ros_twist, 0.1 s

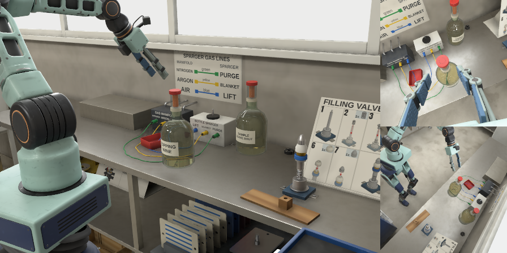R 623 82 1194, 57 -23 -79, -37 -93 0, 64. Camera -556 -679 1445, 84 45 -31, 46 -89 -4

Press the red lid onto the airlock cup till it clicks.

finished: true
